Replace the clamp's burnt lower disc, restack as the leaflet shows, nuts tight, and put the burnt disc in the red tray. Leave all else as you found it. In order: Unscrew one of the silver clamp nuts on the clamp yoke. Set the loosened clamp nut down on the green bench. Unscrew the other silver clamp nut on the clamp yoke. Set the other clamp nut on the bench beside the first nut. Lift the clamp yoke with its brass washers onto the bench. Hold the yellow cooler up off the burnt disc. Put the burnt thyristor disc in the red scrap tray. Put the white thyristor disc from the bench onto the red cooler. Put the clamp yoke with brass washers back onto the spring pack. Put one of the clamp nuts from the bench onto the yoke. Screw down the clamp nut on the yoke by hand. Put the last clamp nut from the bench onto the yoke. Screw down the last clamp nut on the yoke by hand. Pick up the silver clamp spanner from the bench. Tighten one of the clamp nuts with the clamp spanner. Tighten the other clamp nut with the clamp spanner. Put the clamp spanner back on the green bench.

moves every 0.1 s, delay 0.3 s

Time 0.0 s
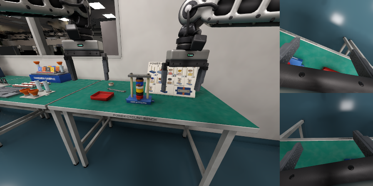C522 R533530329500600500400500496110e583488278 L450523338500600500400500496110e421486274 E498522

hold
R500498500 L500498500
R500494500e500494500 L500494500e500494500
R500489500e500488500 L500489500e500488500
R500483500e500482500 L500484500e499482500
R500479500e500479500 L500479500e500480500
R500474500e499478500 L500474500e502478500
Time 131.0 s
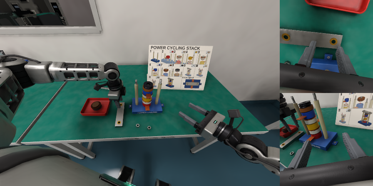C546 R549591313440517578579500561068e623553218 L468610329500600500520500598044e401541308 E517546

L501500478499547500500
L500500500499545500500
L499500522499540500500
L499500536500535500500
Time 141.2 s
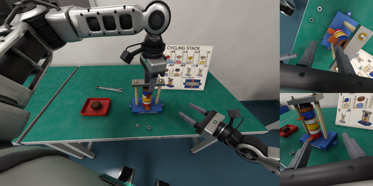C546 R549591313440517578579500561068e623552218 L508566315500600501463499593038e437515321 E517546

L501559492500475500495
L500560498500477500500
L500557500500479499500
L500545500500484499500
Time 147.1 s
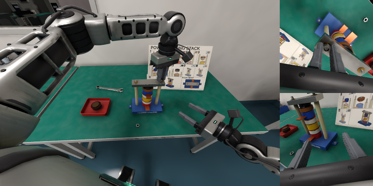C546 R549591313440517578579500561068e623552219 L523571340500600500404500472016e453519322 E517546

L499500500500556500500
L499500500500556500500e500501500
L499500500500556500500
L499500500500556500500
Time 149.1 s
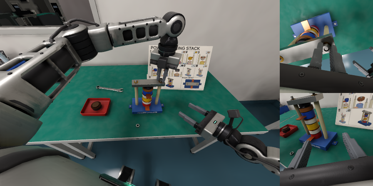C546 R549591313440517578579500561068e623552219 L523571340500600500577500436016e453524323 E517546

hold
hold
L499500500500499501510
L499500500500499501509
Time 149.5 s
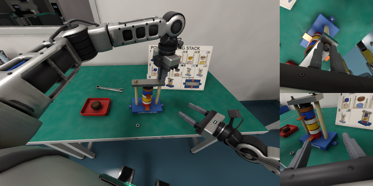C546 R549591313440517578579500561068e623552219 L523571340500600500546500411016e453524323 E517546

hold
hold
L500500500500496499500
L500500500500478499500
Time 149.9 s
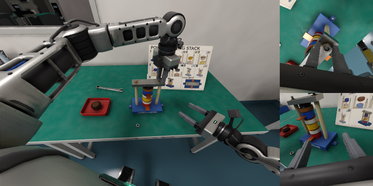C546 R549591313440517578579500561068e623552219 L523571340500600500546500411025e453524323 E517546

L500500500500458500500e501497500
L500500500500447501500
L500499500500445500500
L500500500500445500500e500498500
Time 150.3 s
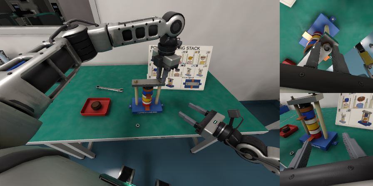C546 R549591313440517578579500561068e623552219 L523571340500600500564500423025e453524323 E517546

L500500500500446500500
L500500500501446500500
L500500500500445500500e498495499
L500500500500445500500
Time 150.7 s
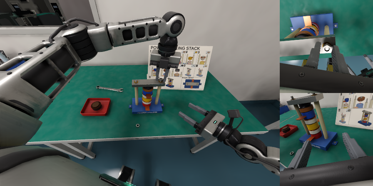C546 R549592313440517578579500561068e623552219 L523571340500600500600500493025e453524323 E517546

L500500500500445500500
L500500500500446500500
L500500500500446500500
L500500500500445500500e501497500
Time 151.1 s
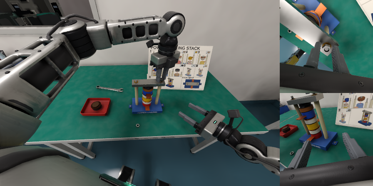C546 R549591313440517578579500561068e623552219 L523571340500600500574500567025e453522323 E517546

L500500500500445500500
L500500500500445500500e499495499
L500500500500446500500
L500499500500446500500
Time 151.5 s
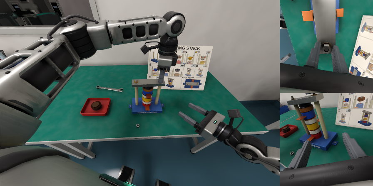C546 R549591313440517578579500561068e623552219 L523571340500600500503500600025e453522323 E517546

L500500500500445500500
L500500500500445500500e498495499
L500500500500446500500
L500500500501446500500
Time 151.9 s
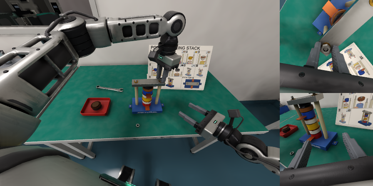C546 R549591313440517578579500561068e623552219 L523570340500600500430500572025e453520323 E517546

L500501500500445500500
L500500500500445499500e498494499
L500500500500445500500
L500500500500446500500
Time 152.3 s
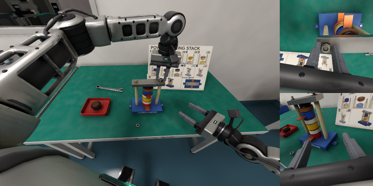C546 R549591313440517578579500561068e623552219 L523571340500600500400500499025e453519322 E517546

L500500500500449500500
L500500500500468500500
L500500500500488500500
hold
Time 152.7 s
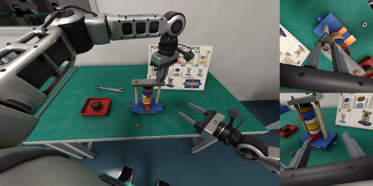C546 R549591313440517578579500561068e623552219 L523571340500600500431500428025e453517322 E517546

L500500500500500500475
hold
hold
hold
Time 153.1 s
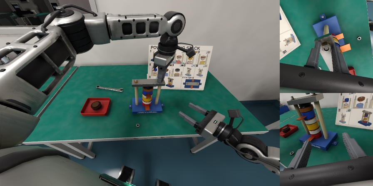C546 R549591313440517578579500561068e623552219 L523571341500600500446500416025e453517322 E517546

L500500499500504500500
L500500499500523500500
L500500499500543500500e499500500
L500500499500553500500
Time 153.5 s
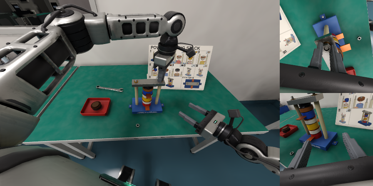C546 R549591313440517578579500561068e623552218 L523571341500600500446500416016e453517322 E517546

L500500499500555500500
L499500499500555500500
L499500499500555500500e501502501
L499499499500555501500
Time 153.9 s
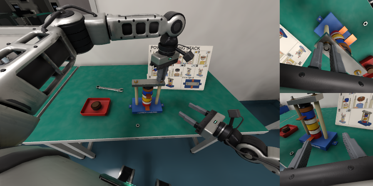C546 R549591313440517578579500561068e623552218 L523571341500600500408500462016e453518322 E517546

L499499499500556501500
L498499499500556501500
L498499499500555501500e499501500
L498499499500555501500
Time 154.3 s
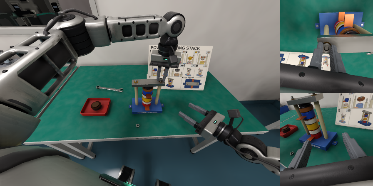C546 R549591313440517578579500561068e623552218 L523571341500600500408500540016e453520322 E517546

L498499499500555501500
L498499499500555501500e499501500
L497499500500555501500
L497499500500555501500
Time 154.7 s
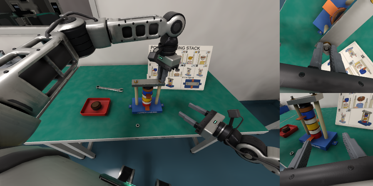C546 R549591313440517578579500561068e623552218 L523571340501600500466500594016e453521323 E517546

L497499500500555501500e500500500
L498499500500555501500
L498499501501555501500
L498499501501556501500
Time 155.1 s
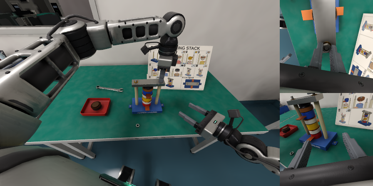C546 R549591313440517578579500561068e623552219 L523571340501600500544500590016e453522323 E517546

L498499501500555501500e501499500
L498499501500555501500
L498499501501555500500
L499499501501555500500
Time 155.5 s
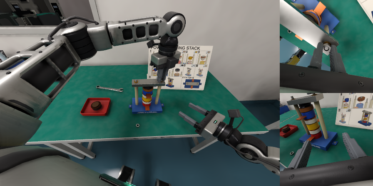C546 R549591313440517578579500561068e623552219 L523571340500600500595500530016e453523323 E517546

L499499501500555500500e500499500
L499499501500555500500
L499499501500551500500
L500499501500532500500
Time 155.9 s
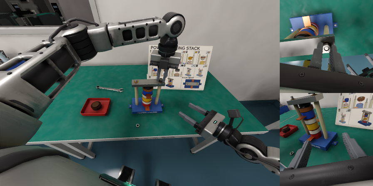C546 R549591313440517578579500561068e623552219 L523571340500600500588500452016e453524323 E517546

hold
L500499501501502500500
hold
hold
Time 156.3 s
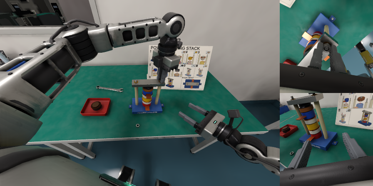C546 R549591313440517578579500561068e623552219 L523571340500600500546500411016e453525323 E517546

L500499501500499500510
L500499501500499500509
L500500500500496500500
L500500499500478500500
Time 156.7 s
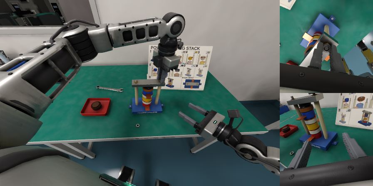C546 R549591313440517578579500561068e623552219 L523571340500600500546500411019e453525323 E517546

L500500499500458500500e501497500
L500500500500448500500
L500500500500446500500
L500500500500445500500e501498500
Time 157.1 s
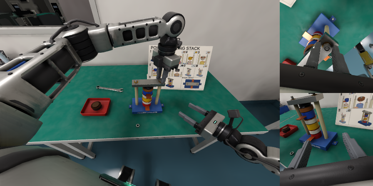C546 R549591313440517578579500561068e623552219 L523571340500600500564500423025e453524323 E517546

L500500500500445500500
L500500500500445500500
L500501500500445500500e501497500
L500500500500446500500
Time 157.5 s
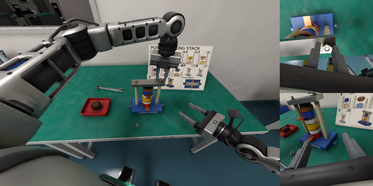C546 R549591313440517578579500561068e623552219 L523571340500600500600500493025e453523323 E517546

L500499500500446500500
L500500500500445500500e501498500
L500501500500445500500
L500500500500446500500e499494499
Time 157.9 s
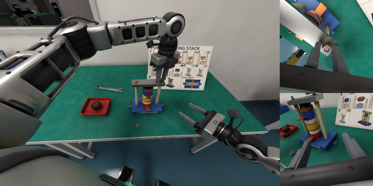C546 R549591313440517578579500561068e623552219 L523571340500600500574500567025e453523323 E517546

L500500500500446500500
L500499500500445500500
L500500500500445500500
L500500500500445500500
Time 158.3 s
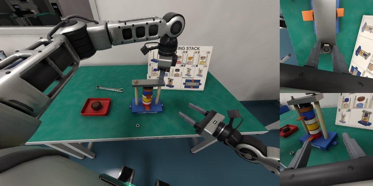C546 R549591313440517578579500561068e623552219 L523571340500600500503500600025e453521323 E517546

L500500500500445500500e499495499
L500500500500446500500
L500500500500446500500
L500500500500445500500
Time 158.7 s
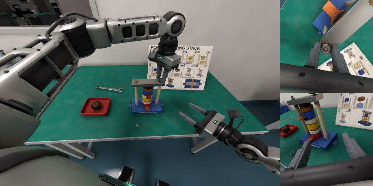C546 R549591313440517578579500561068e623552219 L523571340500600500430500571025e453520323 E517546

L500500500500445500500e499495499
L500500500500446500500
L500500500500446500500
L500500500500445500500
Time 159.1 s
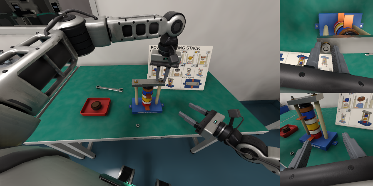C546 R549591313440517578579500561068e623552218 L523571340500600500400500499025e453519322 E517546

L500500500501449500500e499494499
L500500500501468500500
L500500500500488500500
hold
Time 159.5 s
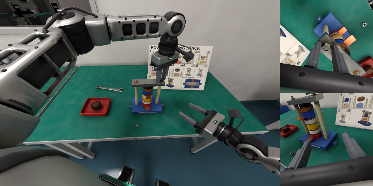C546 R549591313440517578579500561068e623552219 L523571340500600500431499427025e453517322 E517546

L500500500500500499475
hold
hold
hold
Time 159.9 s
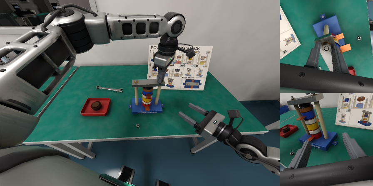C546 R549591313440517578579500561068e623552219 L523571340500600500446500416023e453517322 E517546

L500500499500504500500
L500500499500523500500
L500500499500543501500
L500500499500553501500
